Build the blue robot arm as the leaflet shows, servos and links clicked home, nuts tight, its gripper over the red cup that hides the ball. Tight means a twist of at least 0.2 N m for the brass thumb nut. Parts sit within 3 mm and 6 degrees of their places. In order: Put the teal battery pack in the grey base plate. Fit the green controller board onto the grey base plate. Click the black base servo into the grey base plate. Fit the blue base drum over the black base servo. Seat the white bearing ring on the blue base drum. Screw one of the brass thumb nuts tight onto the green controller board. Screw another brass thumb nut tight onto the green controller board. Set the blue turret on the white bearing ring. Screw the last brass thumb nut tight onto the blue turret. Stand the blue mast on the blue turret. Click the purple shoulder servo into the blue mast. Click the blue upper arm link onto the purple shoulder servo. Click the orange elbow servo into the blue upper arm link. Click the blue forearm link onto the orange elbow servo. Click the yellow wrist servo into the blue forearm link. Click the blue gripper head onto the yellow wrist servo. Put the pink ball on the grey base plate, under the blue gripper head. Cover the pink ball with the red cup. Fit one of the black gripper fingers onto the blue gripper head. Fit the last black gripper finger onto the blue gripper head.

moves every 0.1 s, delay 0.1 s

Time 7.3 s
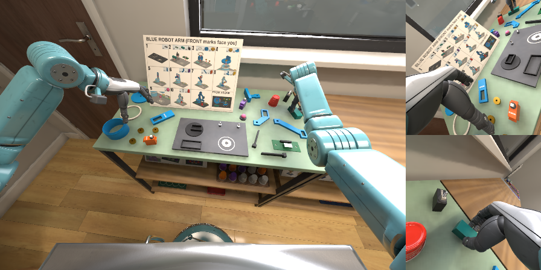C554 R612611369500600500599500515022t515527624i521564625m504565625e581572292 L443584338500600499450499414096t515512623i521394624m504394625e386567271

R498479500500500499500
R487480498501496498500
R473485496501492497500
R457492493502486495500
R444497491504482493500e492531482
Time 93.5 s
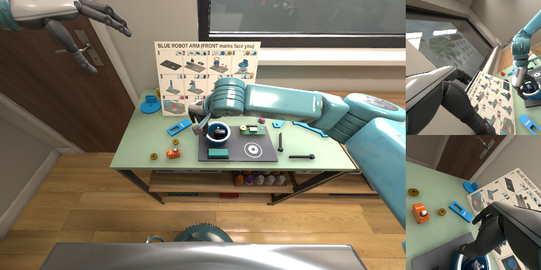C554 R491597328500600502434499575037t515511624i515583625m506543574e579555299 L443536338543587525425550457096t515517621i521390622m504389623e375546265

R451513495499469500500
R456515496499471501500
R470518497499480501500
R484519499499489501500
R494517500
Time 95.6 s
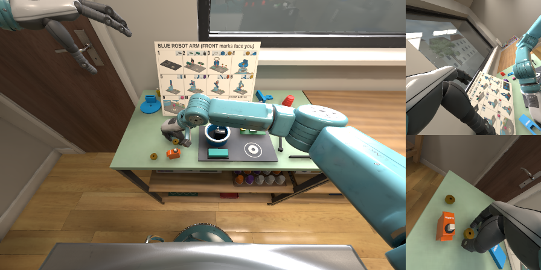C554 R472615326500600500409500541017t515524625i515569625m507543574e564562299 L443536338543587525425550457096t515517621i521390622m504389623e375546265

Rt500505500i500495500
Rt500505500i500495500
Rt500500499i500497500
Rt500504499i500496499
Rt500508498i501493498m500500497
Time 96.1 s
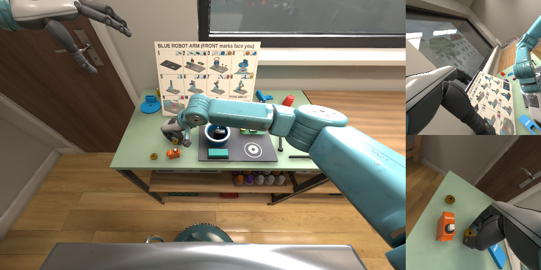C554 R472615326500600500409500541011t515527624i515564626m507543574e564562299 L443536338543587525425550457096t515517621i521390622m504389623e375546265

R500499500t501512497i502490497
R500495500t501511497m500500497
R500490500t501512497i501490497m500500497
R500483500m500500497
R502477500500501500500m500500497
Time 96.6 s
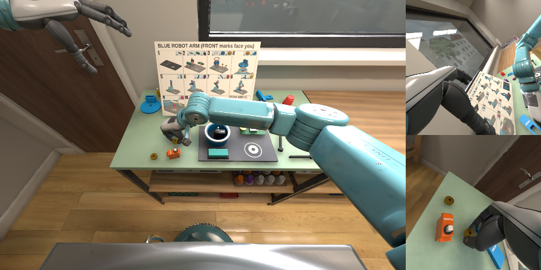C554 R472612326500600500409500541009t515529624i515563625m507544570e565560300 L443536338543587525425550457096t515517621i521390622m504389623e375546265

R511471503500503501500
R523468506499505502500t501511497m500500497
R539471509499508503500e538485498
R550475513499512503500m500500497e547486493
R556480514498515503500
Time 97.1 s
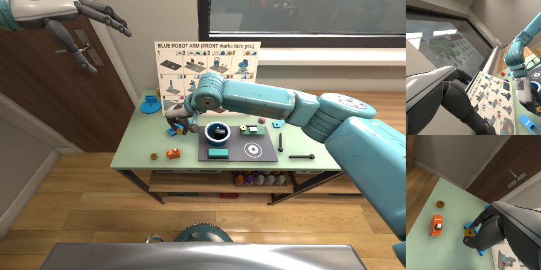C554 R484597329497600500413497549009t515529624i515563625m507544566e580553299 L443536338544586525425550457096t515517621i521390622m504389623e375546265

R558483515498516502500
R559488514498518501500i502489497m500501498
R559491513499520500500
R560495511499520499500e539492478
R561498509499520498500
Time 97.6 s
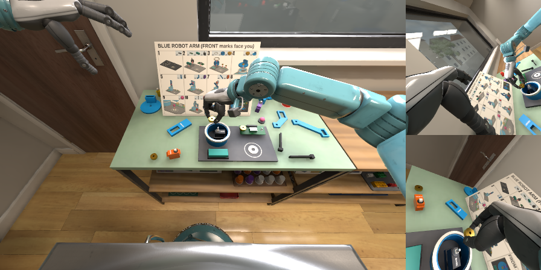C554 R515590336493600499434496575009t515529624i516563625m507545563e603550289 L443536338544586525425550457096t515517621i521390622m504389623e375546265

R561501506499519498500
R560503503499517498500
R560505502499515497500
R559508501500513497500
R553514500500511497500e523495471
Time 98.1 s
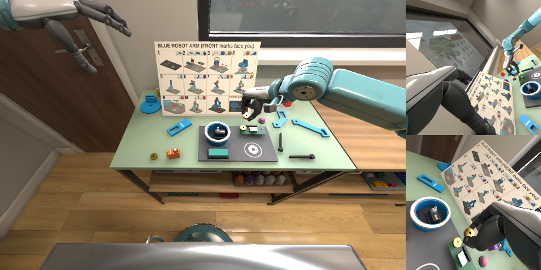C554 R547591339497600500460499592009t515529624i516563625m507545562e620548273 L443536338543586525425550457096t515517621i521390622m504389623e375546265

R544518500500509497500
R526521500500506498500
R510523500
R502519500
R499513500
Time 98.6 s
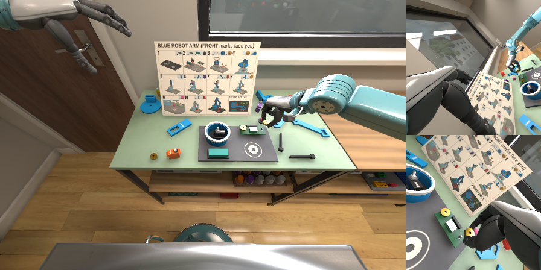C554 R563601339499600500471500596009t515529624i516563625m507545562e625550266 L443536338543586525425550457096t515517621i521390622m504389623e375546265

R499507500
hold
hold
hold
R499501500501500500500
R498502500502500500500
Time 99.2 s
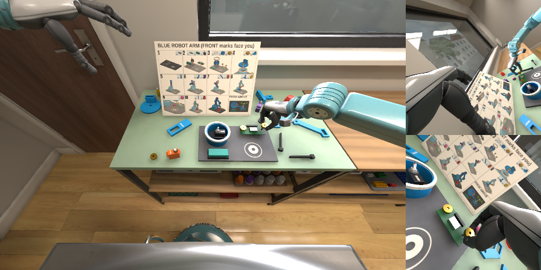C554 R563604339500600500471500596009t515529624i516563625m507545562e624551266 L443536338543587525425550457096t515517621i521390622m504389623e375546265

R498503500
R499503500
R500504500
R500505500
R500505500
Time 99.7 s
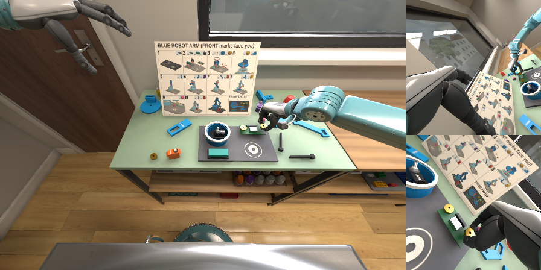C554 R562606339500600502471498596009t515529624i516563625m507545562e624552266 L443536338543587525425550457096t515517621i521390622m504389623e375546265

R500505500
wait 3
Rt501508499i501492498
Rt500503499i500497499
Rt500499500i500501500
R500501500500501500500i500501500
R498500500500508500500t500498500i500502500
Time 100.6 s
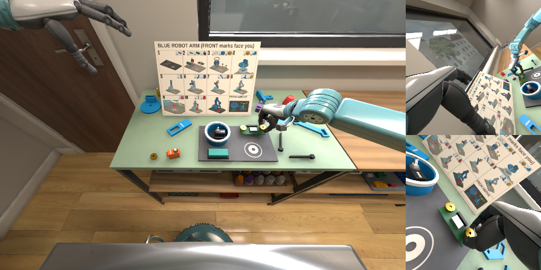C554 R562607339500600502472498596012t515527624i515565626m507545562e624552266 L443536338543587525425550457096t515517621i521390622m504389623e375546265

R496500500499516500500t500498500i500502500
R495499500499520500500t500496500i500504500
R495498499499519500500t500497500i500503500
R494499492499512500500t500499500m500499504
R497500486i500501500m500498507
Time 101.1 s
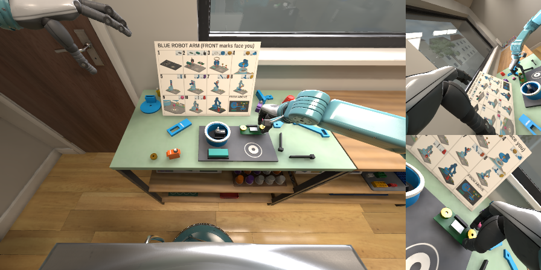C554 R560607337500600500500500600017t515524624i515569626m507544563e621555271 L443536338543587525425550457096t515517621i521390622m504389623e375546265

R514500489m500498507
R530501498m499500505
R527501514i499492499
R508500527i500492499e493497512
R481500522i500498500m500500502
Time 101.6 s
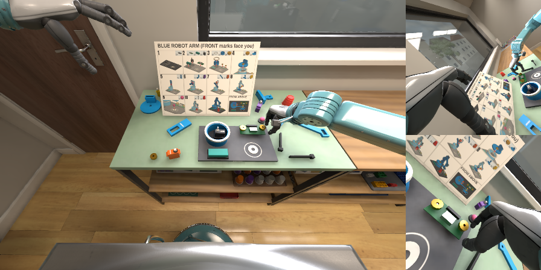C554 R567607341500600500500500600017t515524624i515569626m506543571e622553268 L443536338543587525425550457096t515517621i521390622m504389623e375546266

R465500505
R473499483t504502500i500501500m500500502
R492499473t511508500
R519501480m500501501
R533501494t501501500
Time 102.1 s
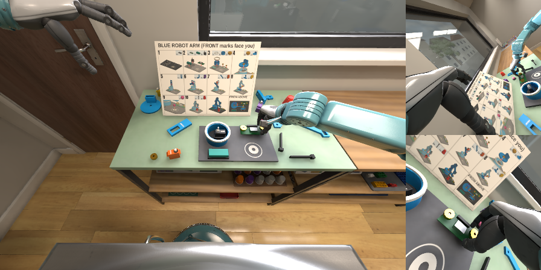C554 R561606335499600501500499600019t516525624i516575626m506543573e622554268 L443536338543586525425550457096t515517621i521390622m504389623e375546265

R527502514i499494499
R507501527t499499500i500492499
R481500521i500498500m500500501e483502524
R466499504
R473499484t504502500
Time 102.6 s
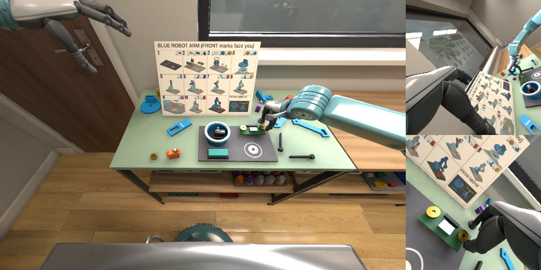C554 R561607342500600499500501600023t507518624i515569626m506543574e619554273 L443536338543587525425550457096t515517621i521390622m504389623e375546265

R491500473t509508500
R519501479
R534501494t501501500
R528501514t499500500
R506500527t499499500i500492498
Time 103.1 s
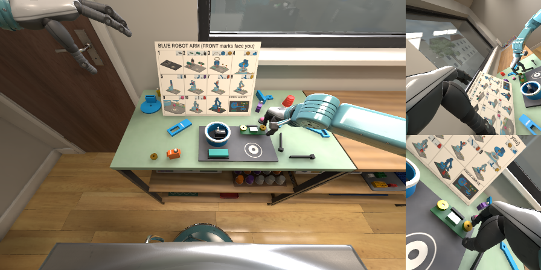C554 R568607338500600500500500600017t516525624i515570626m506544574e624553266 L443536338543586525425550457096t515517621i521390622m504389623e375546266

R480500522i500498499
R465500504e482505523
R473499483
R492499473t511508500i500501500
R519501480t504504500
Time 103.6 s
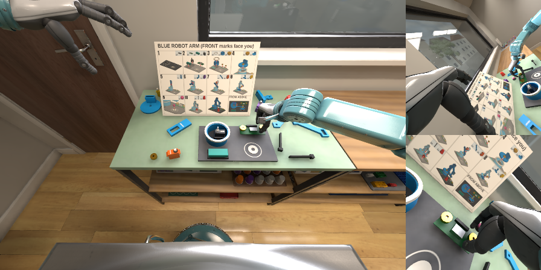C554 R559607337500600500500500600019t515523624i515572625m506544574e621555271 L443536338543586525425550457096t515517621i521390622m504389623e375546265

R534501494t501501500i500497500
R527501514t499500500
R507500527i500493500
R480500521i500498500
R465500504e482505523
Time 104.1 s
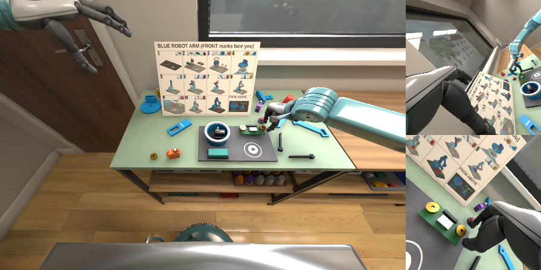C554 R565607343500600499500501600018t511523624i515569626m506544574e621554270 L443536338543587525425550457096t515517621i521390622m504389623e375546265

R473499483
R492500473t511507500i500501500
R519501480t504504500
R533501494t501501500
R527501514t499500500i499494499
